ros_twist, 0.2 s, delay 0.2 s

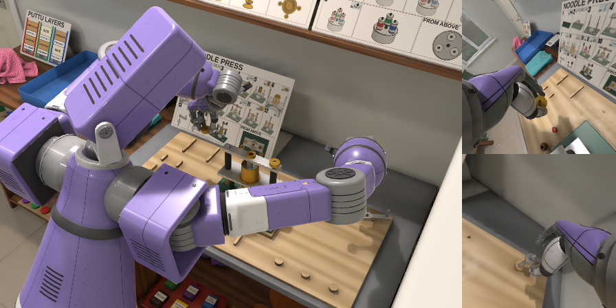R 627 -380 146, 0 0 -100, 100 0 0, 52, tips 15 14 124, 24 80 125, 6 80 125, -10 40 66. L 516 69 228, 0 0 -100, -20 -98 0, 23, tips 14 -24 125, 24 -61 126, 6 -63 125, -10 -42 56. Base. Camera -414 -585 1100, 65 39 -65, 52 -85 1

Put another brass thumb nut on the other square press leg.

right_twist: {linear: {x: 0.000, y: 0.000, z: 0.000}, angular: {x: 0.00, y: 0.00, z: 0.00}}
right_gripper: {position: 0.052}
right_thumb: {thumb_x: 0.000, thumb_y: 0.000, thumb_z: 0.000}
right_index: {index_x: 0.000, index_y: 0.000, index_z: 0.000}
right_middle: {middle_x: 0.000, middle_y: 0.000, middle_z: 0.000}
right_ring: {ring_x: 0.000, ring_y: 0.000, ring_z: 0.000}
left_twist: {linear: {x: -0.038, y: -0.162, z: 0.016}, angular: {x: 0.01, y: 0.00, z: 0.40}}
left_gripper: {position: 0.008}
left_thumb: {thumb_x: 0.000, thumb_y: 0.000, thumb_z: 0.000}
left_index: {index_x: 0.000, index_y: 0.000, index_z: 0.000}
left_middle: {middle_x: 0.000, middle_y: 0.000, middle_z: 0.000}
left_ring: {ring_x: 0.000, ring_y: 0.000, ring_z: 0.000}
cmd_vel: {linear: {x: 0.000, y: 0.000}, angular: {z: 0.00}}
